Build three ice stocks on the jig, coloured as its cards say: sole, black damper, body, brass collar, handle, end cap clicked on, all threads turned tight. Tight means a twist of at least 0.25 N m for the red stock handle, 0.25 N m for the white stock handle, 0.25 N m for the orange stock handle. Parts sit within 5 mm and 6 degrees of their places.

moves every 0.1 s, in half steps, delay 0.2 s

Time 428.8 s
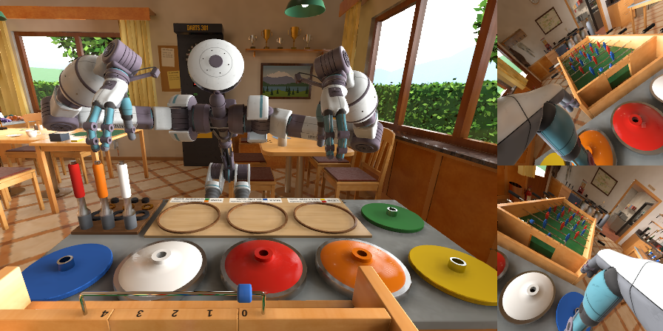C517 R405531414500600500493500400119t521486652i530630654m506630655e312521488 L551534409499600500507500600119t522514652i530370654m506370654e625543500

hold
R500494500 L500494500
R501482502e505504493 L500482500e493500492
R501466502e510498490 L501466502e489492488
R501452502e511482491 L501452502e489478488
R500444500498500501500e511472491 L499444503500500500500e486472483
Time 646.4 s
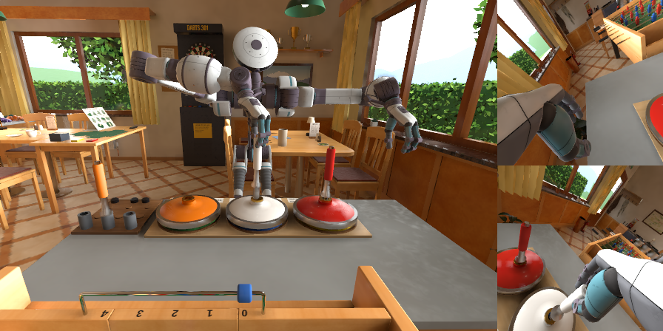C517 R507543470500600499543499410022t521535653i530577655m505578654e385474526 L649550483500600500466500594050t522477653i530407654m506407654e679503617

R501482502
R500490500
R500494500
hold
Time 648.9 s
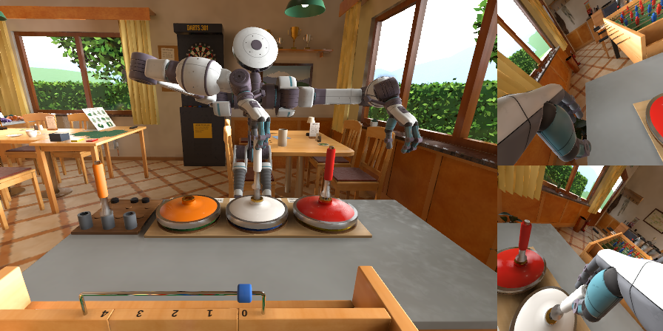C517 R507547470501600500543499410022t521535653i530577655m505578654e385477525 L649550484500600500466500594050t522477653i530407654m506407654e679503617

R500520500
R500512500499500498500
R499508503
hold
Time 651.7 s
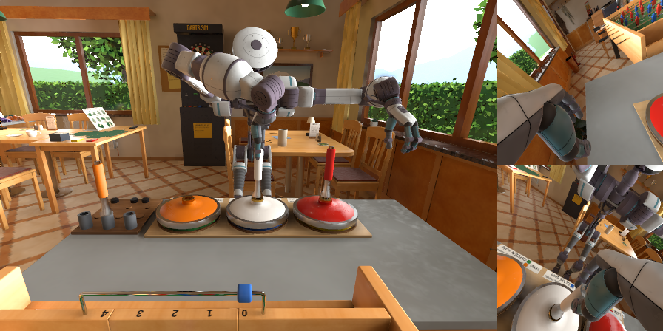C517 R506554469498600499524501597023t523536653i531579655m506579654e421470509 L649549484500600500466500594050t522477653i530407654m506407654e679503617

R501496497500618496500
R500498496500618496500t498511497i499490497m500496499e415442562
R500498496498614497500t499505499i499496499m500498500
R500498496496608498500t501500500i500501500m501500500
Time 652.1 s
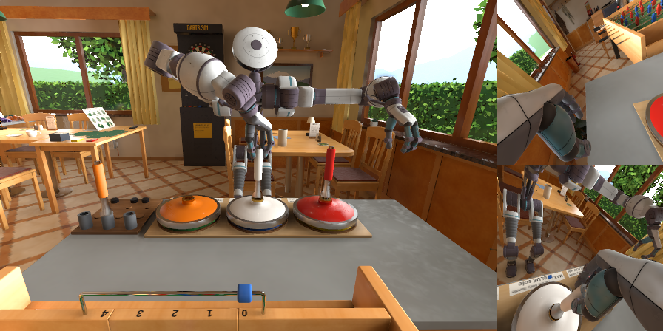C517 R506554470498600500587502549023t522536653i531578655m506579654e403463519 L649549484500600500466500594050t522477653i530407654m506407654e679503618

R497498495496586498500t500499500m500501500
R497498495498548497500t500499500
Rt500499500i500500499m500501500
Rt500498500i500501500m500502500
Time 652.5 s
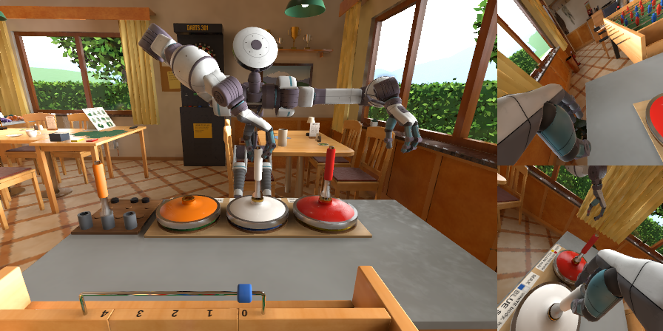C517 R507554470499600501599501485026t523534653i532581655m506581655e402446529 L649549484500600500466500594050t522477653i530407654m506407654e679503617

Rt500494500i500505500m500505500
Rt499496500i499506500
Rt499498500i498504499
Ri498501499
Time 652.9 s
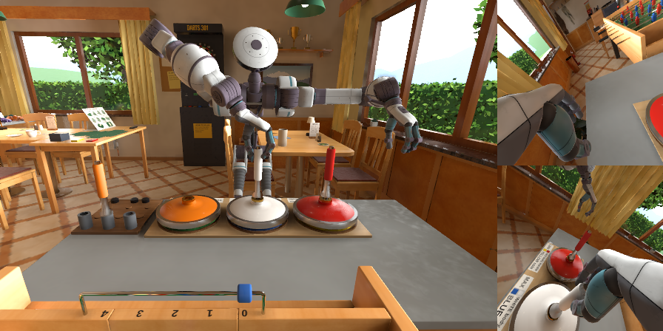C517 R506554469500600500598500482034t522530653i532585655m506584655e401445529 L649550483500600500466500594050t522477653i530407654m506407654e679503617

R500500500500472500500i499499500m500501500
R497500499500432500500
R494502497500404500500i500499500
R494504494502390499500e534592439
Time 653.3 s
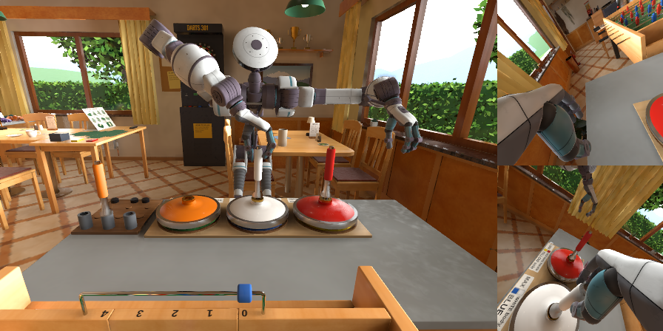C517 R506554470500600500600500495037t522530653i530587655m506586655e399454526 L649549484500600500466500594050t522477653i530407654m506407654e679503617

R500502496503384501500e572568436
R506500499501380502500i500498500
R506500499501380502500i500497500
R504500500501382502500
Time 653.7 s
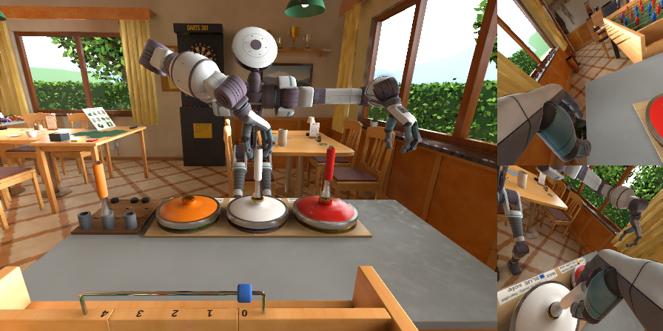C517 R505554469501600499575500566038t522529653i530588655m506587655e409469514 L649549483500600500466500594050t522477653i530407654m506407654e679503617

R503500498502382503500e609510466
R504500500500382504500i500501500
R505500502500382504500i500501500
R505500502499382503500e570488490
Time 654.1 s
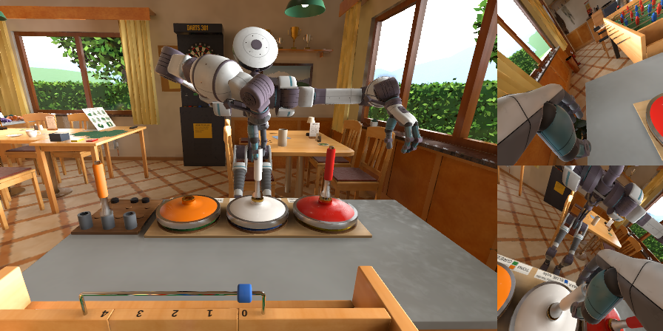C517 R506554468502600500502500600036t522530653i530585655m506587655e428473507 L649550483500600500466500594050t522477653i530407654m506407654e679503617

R503500501498380504500
R502498503498380504500
R502500503498382504500e514468508
R502498503499382503500
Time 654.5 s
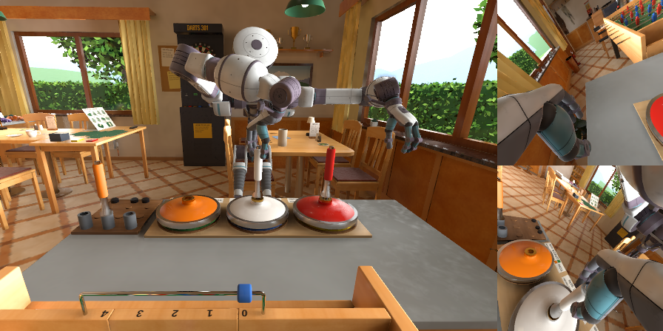C517 R507554468501600500428501569037t522529653i530586655m506587655e438471506 L649550484500600500466500594050t522477653i530407654m506407654e679503617

R502498503499382503500e479460516
R500498504498382501500
R498498504497382499500e439462526
R498500504497380499500
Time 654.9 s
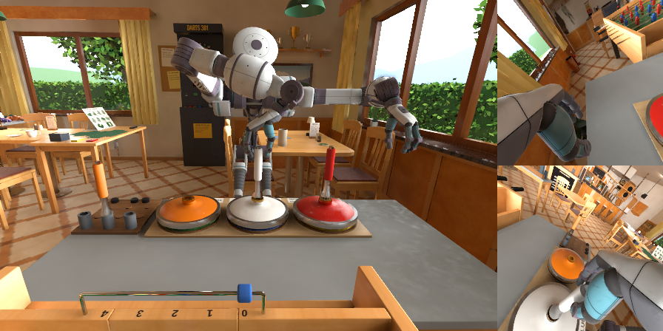C517 R507554469500600501400500494037t522529653i530586655m506587655e434463509 L649550484500600500466500594050t522477653i530407654m506407654e679503617

R498498504498380501500
R498500504500382500500e393488538
R497500502499382498500
R497500502501382497500
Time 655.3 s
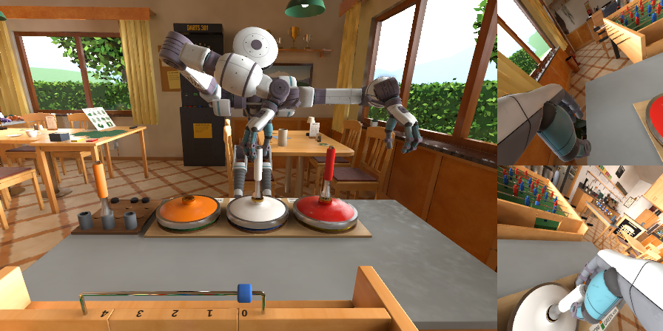C517 R507554469499600500438500422037t522529653i530586655m506587655e417459515 L649550484500600500466500594050t522477653i530407654m506407654e679503617

R495498503501386497500t500503500i500496500m500496500e375526550
R494498501500394496500t500505500i500494500m500494500
R496498500498404497500i500494500m500494500e420510545
R497500499498438497500t500504500i500499499m500494499
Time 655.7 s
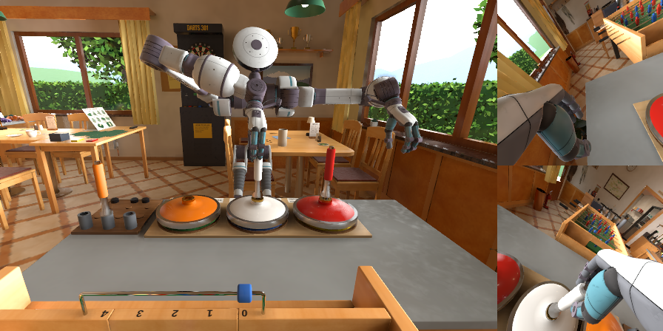C517 R506554470498600501513501401033t522531653i530585655m506584655e395463524 L649549484500600500466500594050t522477653i530407654m506407654e679503617

R500498500500472496500t500504500i500499499m500496500e486492515
R501500502501494497500t500504500
Rt500501500i500497500
Rt500506498i500493499m500498499
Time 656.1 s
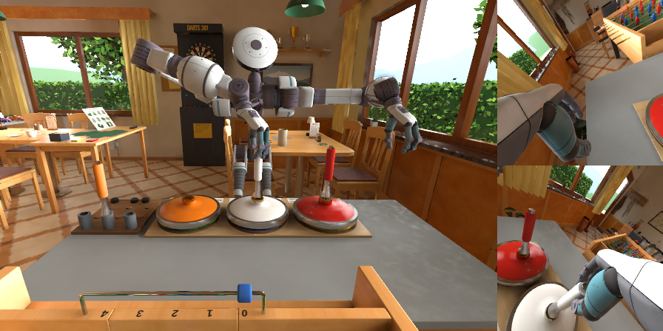C517 R506554469500600500548500412025t522536653i530585655m506578655e389462528 L649549484500600500466500594050t522477653i530407654m506407654e679503617

R500500500502504499500t501511497i500490498m500496498e496510498
R503500501502536499500t501513496i500489497e510530481
R504500502500574500500t502513496i500488497m501495498
R505500502500600500500t502513497
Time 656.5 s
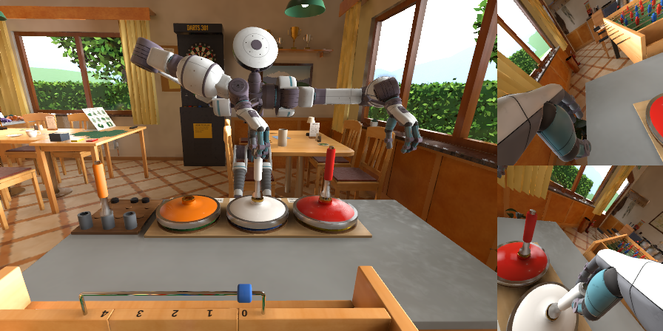C517 R506554470500600500545500411023t521537653i530584655m505576654e390465526 L649550484500600500466500594050t522477653i530407654m506407654e679503617

R507500501501610502500t503513497m500497499e609476449
R506500499499616503500
R506500499499618503500e632480453
R507500496499618503500e632478462
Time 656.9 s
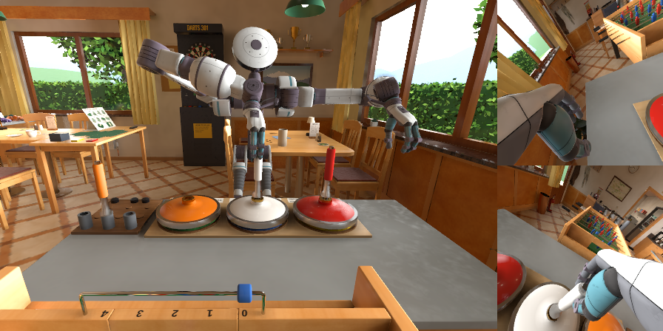C517 R506554470501600501478501403022t520537653i531582655m506575654e407463517 L649549484500600500466500594050t522477653i530407654m506407654e679503617

R506500494500616504500e621494466
R505500493500616504500t506514497i499491498e596522466
R503500494501614502500e574544467
R502500492501614502500
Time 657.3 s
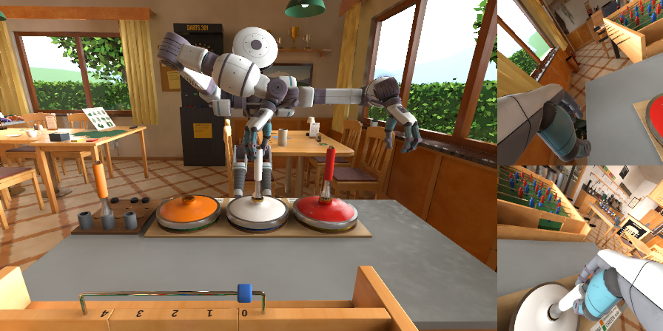C517 R507554470501600500414501450022t519537653i531582655m505575654e429463510 L649549484500600500466500594050t522477653i530407654m506407654e679503617

R500502491501614502500
R500502491501616502500e531536485
R497500490501618502500e516532488
R497502490502618499500t507513496m501498499e493532492
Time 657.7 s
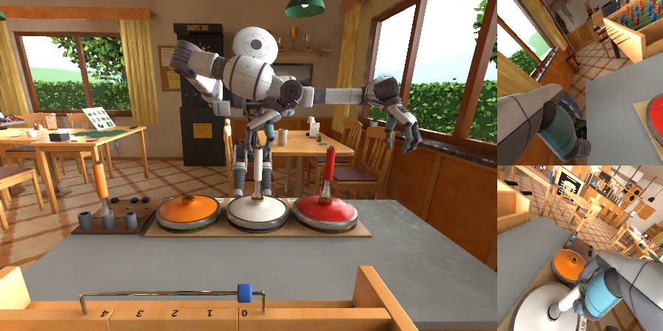C517 R507554470501600499404501527022t519537653i530582655m505576654e438472505 L649549484500600500466500594050t522477653i530407654m506407654e679503617

R494502490502618499500e473528497
R491500492502618499500t507512497e455518502
R492500493500618500500t507513497i499489497m500496499
R490500494499618498500
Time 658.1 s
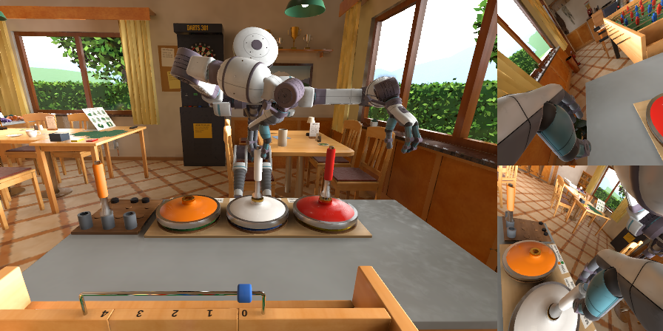C517 R508554469500600500454500589022t520538653i530583655m506577654e434476505 L649549484500600500466500594050t522477653i530407654m506407654e679503617

R489500497501618497500
R487500498501618497500e390488537
R488500500501618497500i500488497m501497499e389478544
R489500501499618498500e390468553
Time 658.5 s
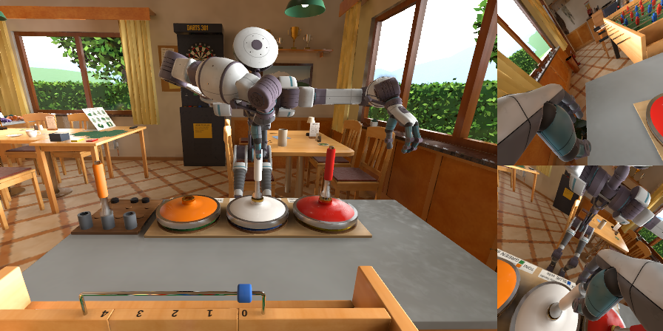C517 R507555468499600500534500594022t521537653i529583655m505576654e417477509 L649550484500600500466500594050t522477653i530407654m506407654e679503617

R489500501498618497500e397456561
R490500503498614497500t503507499i499494499m500499500e415440564
R491500505498608497500t499500500i499500500m499500500e444418564
R494500506498592497500t499499500e477404557
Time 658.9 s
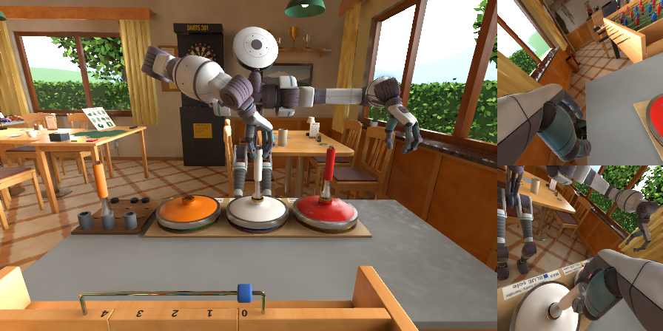C517 R506555468499600500592501539022t522538653i530584655m506576654e398467520 L649550483500600500466500594050t522477653i530407654m506407654e679503617

R496500505498556497500t500499500i500500499m500500499e493434536
Rt500498500m501500500
Ri500501500m501500499
Rt501495500i500504500m501504499
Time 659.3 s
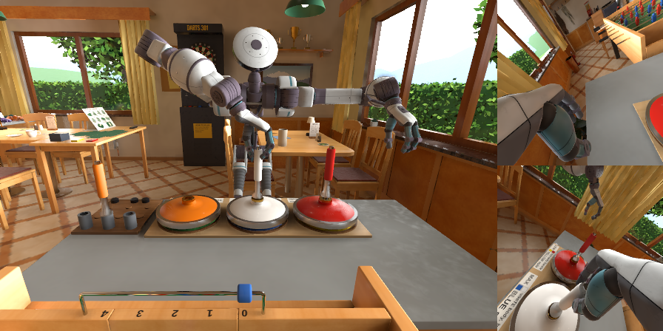C517 R506554469500600500599500488026t521537653i529586655m504579655e395454528 L649549484500600500466500594050t522477653i530407654m506407654e679503617

Rt501494500i500505500m501508499
Rm501508500
R500500500500488500500i501500500m500504500
R501502497501454502500i500497500m500500501
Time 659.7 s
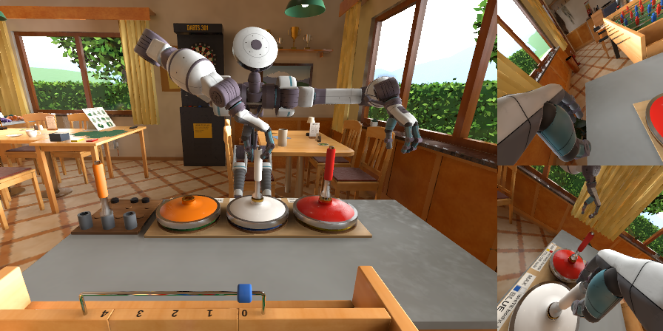C517 R505555469500600500599500488036t521531653i530590655m506585654e395454528 L649550483500600500466500594050t522477653i530407654m506407654e679503617

R500502496501422502500i500496500
R501502493500400500500i500497500m500499500
R502500495502388499500i500498500e568572438
R503500498503382501500
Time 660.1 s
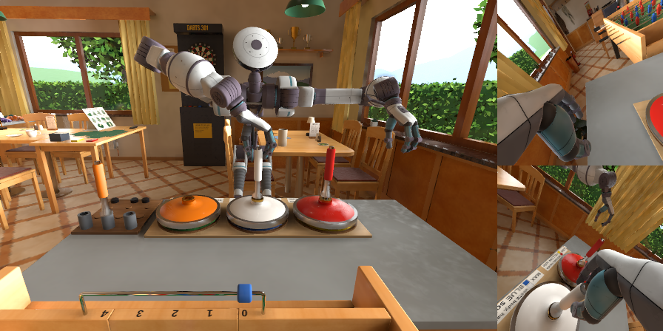C517 R505555469500600499597500525037t521530653i530588655m506587655e397469520 L649549484500600500466500594050t522477653i530407654m506407654e679503617

R506500499501382502500i500497499
R505500497499382503500i500497499e617518450
R505500497500380504500
R506498499500380504500
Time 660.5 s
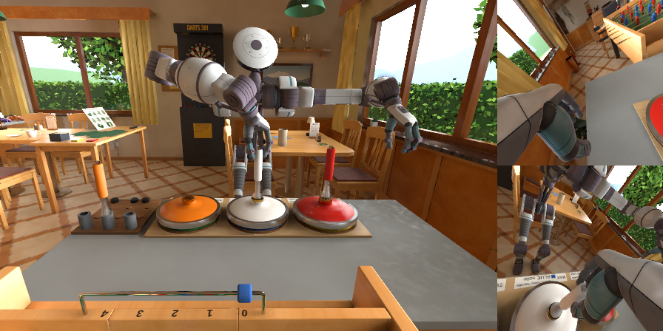C517 R506555468502600499549500587036t521530653i530586654m506587654e415478509 L649550484500600500466500594050t522477653i530407654m506407654e679503617

R507500501500382504500e592496480
R505498502499382503500e590456493
R505498502498382504500i500500501
R504496502498382504500i500501500e547454506
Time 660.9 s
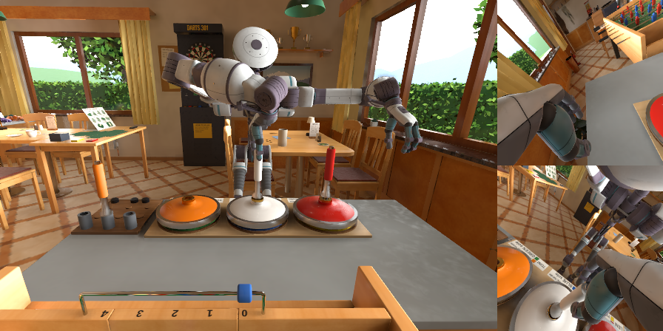C517 R507555468502600500468500595036t521530653i530585654m506587654e434476505 L649550483500600500466500594050t522477653i530407654m506407654e679503617

R502498503498382504500
R501498502498382504500
R502500503498380501500e481462515
R500498504498380501500
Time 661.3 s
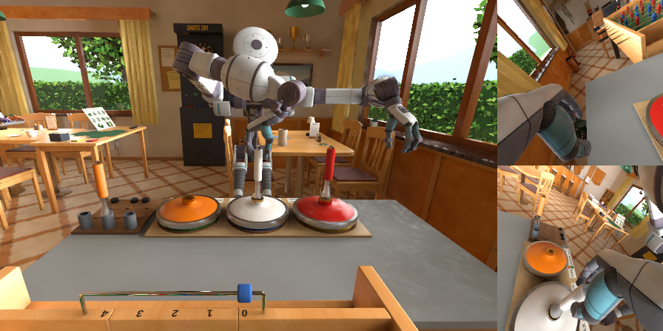C517 R507555468501600500409501541036t521530653i530586654m506587654e438469506 L649550484500600500466500594050t522477653i530407654m506407654e679503617

R498498505498382501500e447460523
R498498505498382501500
R498498504497382499500
R498500504499382498500e387504532
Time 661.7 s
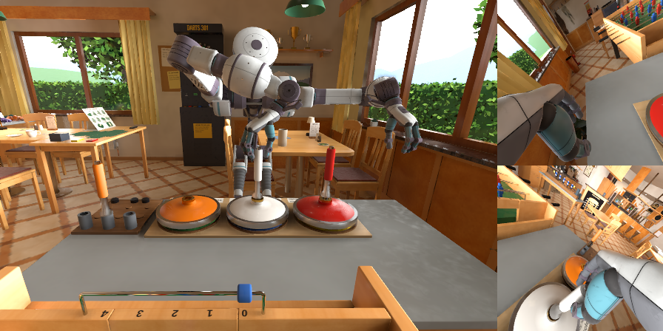C517 R507555469500600501408500460036t521530653i530586654m506587654e429461510 L649549484500600500466500594050t522477653i530407654m506407654e679503617

R497498502499382498500
R495498503499380498500
R495498503499382498500m500499500e371520552
R494498501500390496500t500504500i500497500m500496500
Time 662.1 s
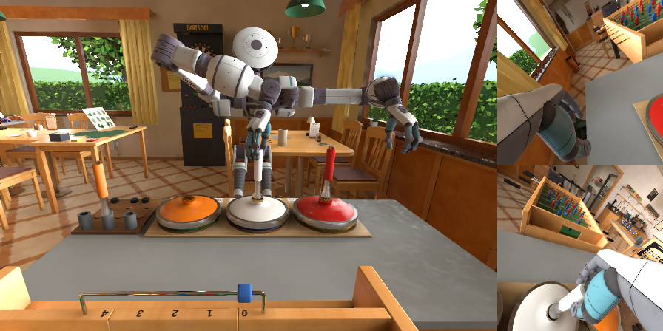C517 R507555470499600501468500405036t521530653i530586654m506587654e406463517 L649550484500600500466500594050t522477653i530407654m506407654e679503617

R496498500500402496500t500507500i500494500m500495500e412516548
R497498499500418496500t500504500i500491500m500495500e439502539
R499498498498450497500t500503500i500501500m500495500
Rt500503500m500495500
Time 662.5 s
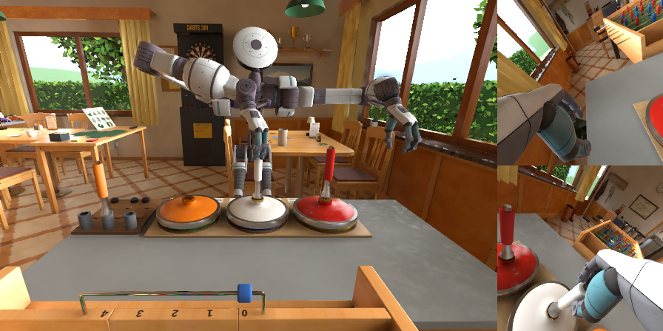C517 R506555470499600500540501408029t521535653i530585655m506582654e389466526 L649550484500600500466500594050t522477653i530407654m506407654e679503617

R502500503501496497500t500501500i500495499m500501500
R501498502t500505498i500490498m500500499
Rt501510497i500488497m500498498
R501500502500508500500t501511497i499488497m500497499
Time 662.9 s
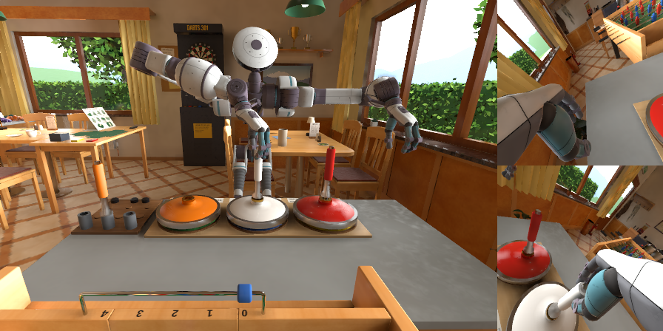C517 R506555470500600499553500415026t521536653i530584655m506579654e387466527 L649550484500600500466500594050t522477653i530407654m506407654e679503617

R502500503500538500500t501511497e519506485
R502500503500570500500
R504500502500594500500e574484460
R505500502501608502500
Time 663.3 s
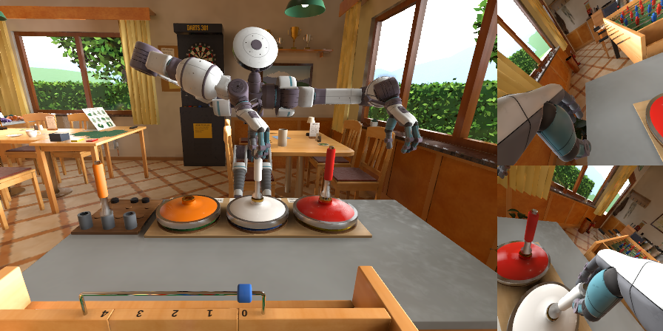C517 R506555470500600500538500408023t520537652i530583655m506578653e391467525 L649549484500600500466500594050t522477653i530407654m506407654e679503617

R506500499501616502500e623474449
R506500499499618503500
R505500497499618503500t504511498
R505500497500618504500e620504460
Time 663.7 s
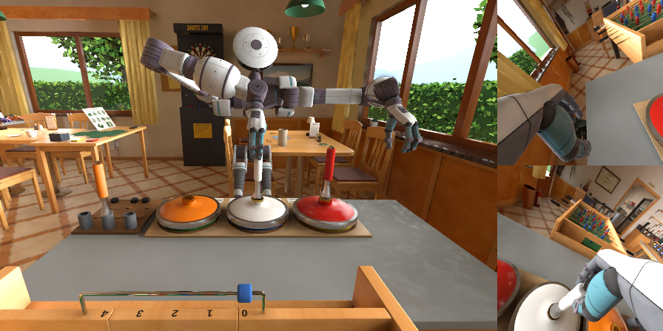C517 R507555470502600501464501407023t519537652i530582654m506578653e411463515 L649550484500600500466500594050t522477653i530407654m506407654e679503617

R505500497502618503500e621482475
R504500495502620503500e614470486
R503500494501620502500t505512497
R502500492501618502500e559522483
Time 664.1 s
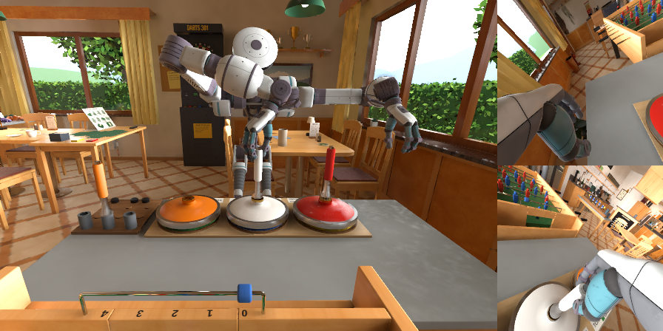C517 R507555470501600500407501463023t519536653i530582654m506577653e433461510 L649549484500600500466500594050t522477653i530407654m506407654e679503617

R500502491501618502500
R498500492501618502500e520532486
R498500492501620502500e497532490
R496502493500620500500e475530493
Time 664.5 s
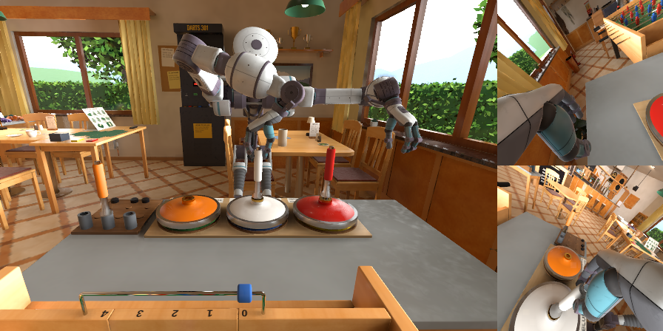C517 R507555469500600499410501543023t519537653i530583655m506578654e441466507 L649549484500600500466500594050t522477653i530407654m506407654e679503617

R494500494502620499500t506511498m500497499e456520500
R493500495501618497500e436516504
R493502495501618497500e414520510
R491502496501620497500
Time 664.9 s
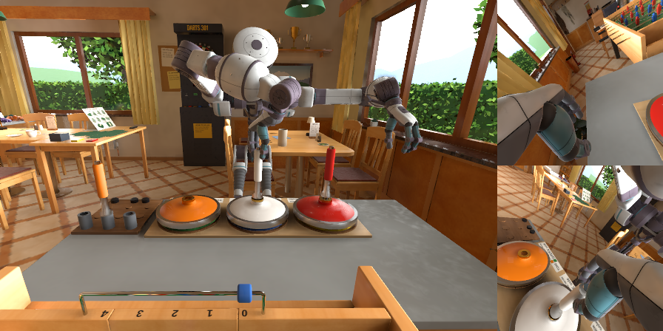C517 R507555469499600500471500596023t520537653i530583655m505578654e434470506 L649549484500600500466500594050t522477653i530407654m506407654e679503617

R491502496501620497500
R490500499501620497500
R491500500501618497500e394464553
R492502502499620498500
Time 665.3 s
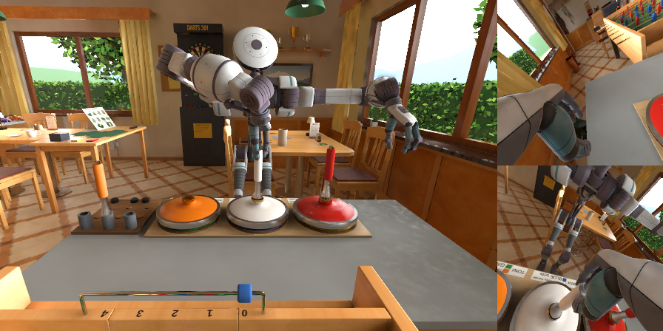C517 R507555468499600500551501586023t521538653i530583655m505578654e414470512 L649550484500600500466500594050t522477653i530407654m506407654e679503617

R492502502499618498500t502505499i500494499m500499500
R493500504498612497500t499500500i500499500m500499500
R495500503498594497500t500499500i500501500m500501500
R495500503498554497500
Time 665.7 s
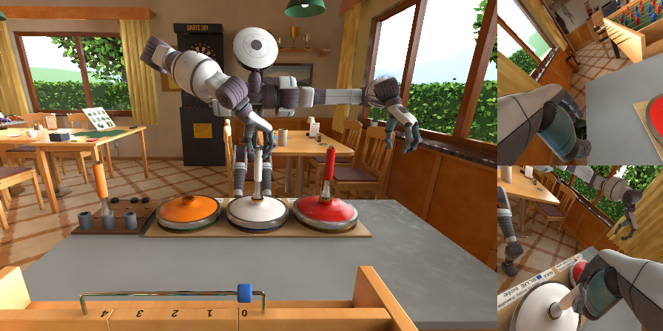C517 R506555469498600501598501521023t521538653i530584655m505578654e400456524 L649550484500600500466500594050t522477653i530407654m506407654e679503617

Rt501499500m500500499
Rt500498500i500500499m500500499
Rt500495500i500504500m500503499
Rt500496500i500504500
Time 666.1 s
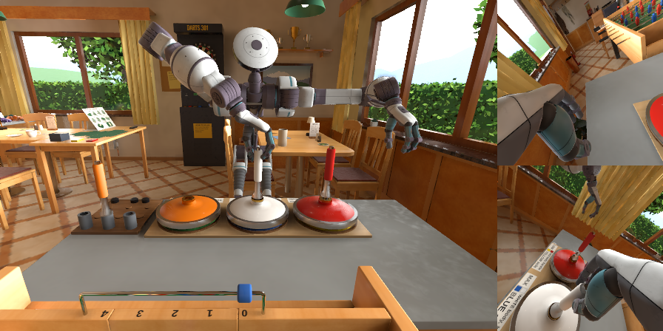C517 R506555469500600500599500488027t521536653i530586655m505581654e400448528 L649550484500600500466500594050t522477653i530407654m506407654e679503617

Ri499503500m500503500
R502500499500486500500m500501500
R502502496500446500500t501498500i500499500m500501500e493564467
R502502495500410500500i501497500m501501501
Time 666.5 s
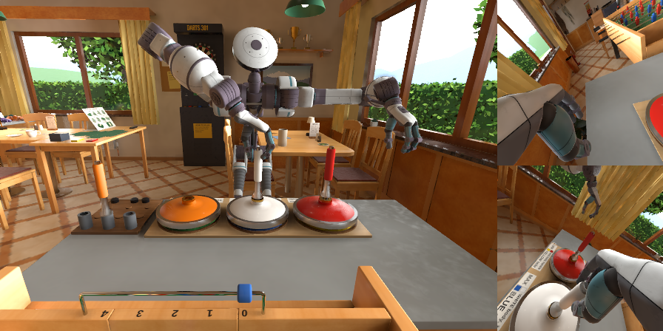C517 R505555469500600500599500489035t520532653i529590655m505584653e399450528 L649549484500600500466500594050t522477653i530407654m506407654e679503617

R501502493501390502500i501496500
R503502494503384501500
R507500496503382501500m500501500
R506500499501382502500e607536446
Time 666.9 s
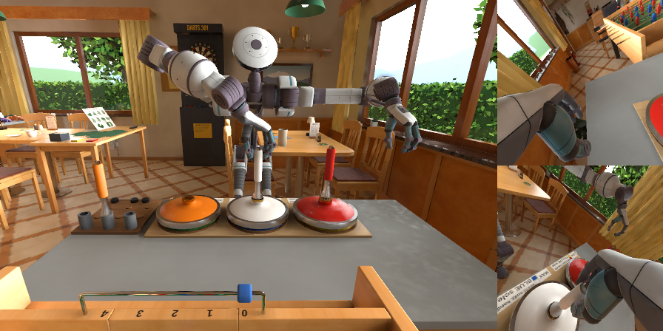C517 R505555468500600499587500549036t521530653i530588655m506586654e405467516 L649550483500600500466500594050t522477653i530407654m506407654e679503617

R506500499499382503500i500497499
R506500499500382504500
R506500499500382504500e606504472
R507500501500382504500
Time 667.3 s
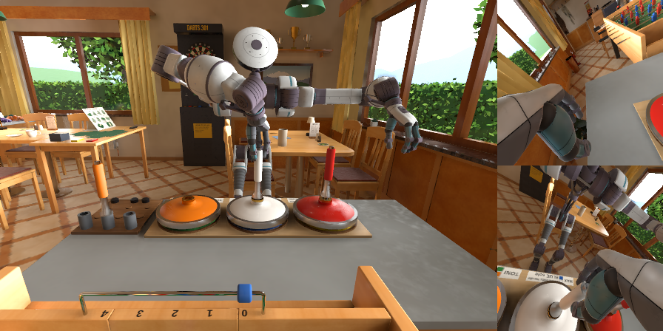C517 R506555468502600499523500597036t521530653i530586654m506586654e424474507 L649550484500600500466500594050t522477653i530407654m506407654e679503617

R507498501499382503500i499499500e572480494
R506498503499380503500
R505498504498380504500
R503500505498382504500e514468508
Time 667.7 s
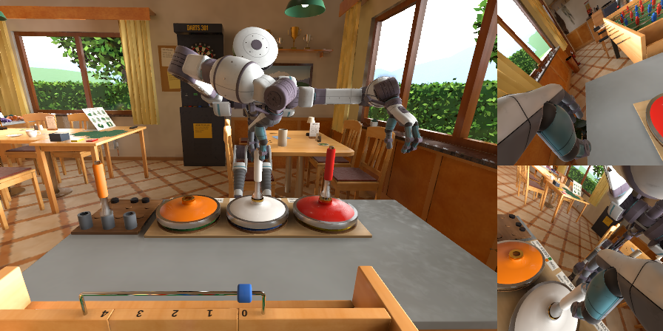C517 R507555468502600500444501583036t521530653i530586654m506587654e438472505 L649550483500600500466500594050t522477653i530407654m506407654e679503617

R502500503497382502500
R502498503498382501500i501500500e478458517
R501498506498380501500i501501500
R498498505498382501500e443458525
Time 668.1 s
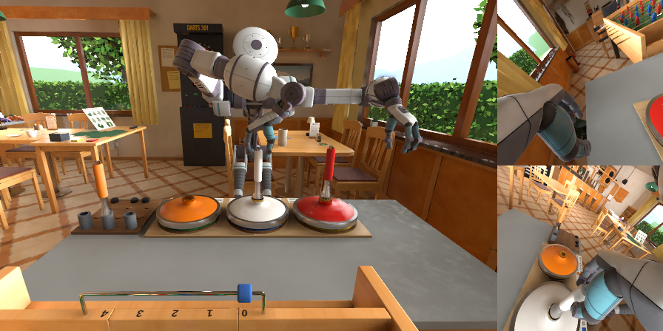C517 R508556469501600501401501515035t521530653i529585654m506587654e438466507 L649550484500600500466500594050t522477653i530407654m506407654e679503617

R498500505498382501500
R498498504497382499500
R496498505499380498500e388490538
R495498503499380498500
